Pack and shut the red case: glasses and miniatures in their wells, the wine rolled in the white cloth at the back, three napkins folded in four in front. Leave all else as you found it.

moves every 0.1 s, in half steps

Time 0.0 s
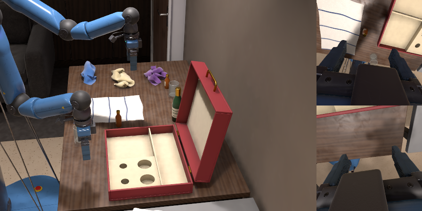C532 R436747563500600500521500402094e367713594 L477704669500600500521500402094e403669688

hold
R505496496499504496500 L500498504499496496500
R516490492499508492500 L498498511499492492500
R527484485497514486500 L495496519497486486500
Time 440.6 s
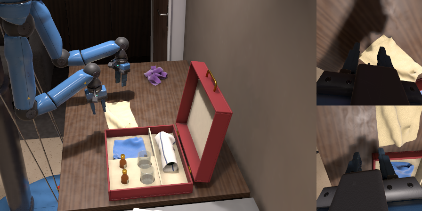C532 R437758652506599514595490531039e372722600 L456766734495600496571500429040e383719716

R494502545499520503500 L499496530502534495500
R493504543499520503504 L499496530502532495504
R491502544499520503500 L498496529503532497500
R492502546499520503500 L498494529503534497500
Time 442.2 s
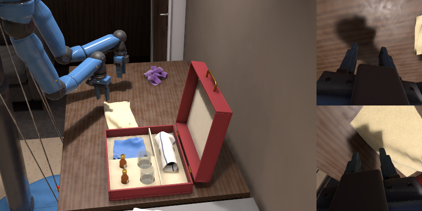C532 R435771702505600501593496465043e394715634 L454766761500600500474500403047e385717724

R502522566496522501500 L496502529502534499500
R500520562496522501500 L496502529501534502500
R501516551498518501500 L497502525501526502500
R500510534500512500500 L498502516500518500500
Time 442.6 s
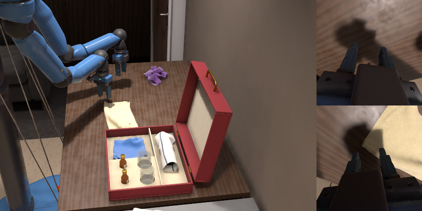C532 R436776716504600498586496449043e399708648 L454767767500600500451500413047e386717726

R500504517 L500500506
hold
L499498498
hold
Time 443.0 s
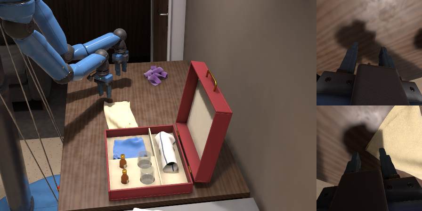C532 R436777720504600497584496446043e400706650 L454767769500600500446500416047e386716726

hold
R500500500500502500500
R500504500
R499510498500500500500
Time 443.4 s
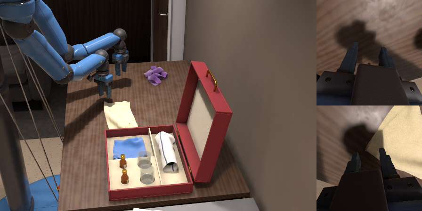C532 R436777720504600497584496445043e400706650 L454767769500600500446500416047e386716726

R499518496
R499526496
R499530498
R499530498
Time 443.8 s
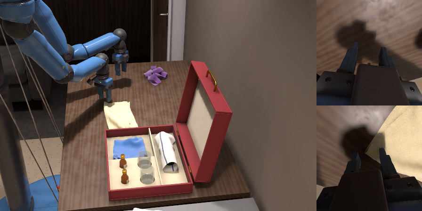C532 R435783719503600497584496446043e400706650 L454767769500600500446500416047e386716726

R499526498
R500520500
R500512500
hold
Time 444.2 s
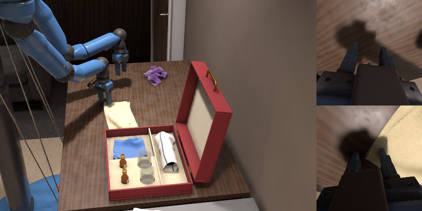C532 R435788719503600497584496446043e400705652 L454767769500600500446500416047e386716726

hold
hold
R500504500
R500508500
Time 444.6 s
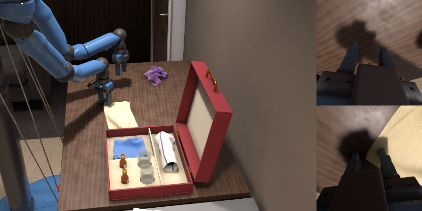C532 R435788719504600498584496446043e401705652 L454767769500600500446500416047e386716726

R500510500
R498510501
R500506500
hold
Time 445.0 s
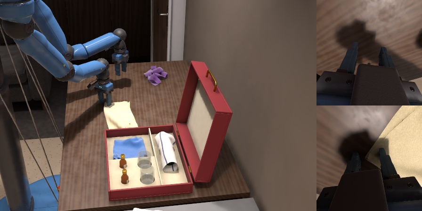C532 R435789719503600498584496446043e401704652 L453767769500600500446500416047e386716726

hold
R500506500500500500497
R502508499500500500493
R503508497
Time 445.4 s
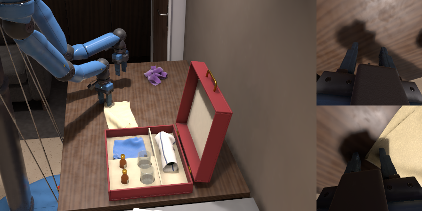C532 R435789719503600498584497446043e401704652 L453767769500600500446500416047e386716726

R503508497499500498488
R505508496
R503508497498500501494
R505508496
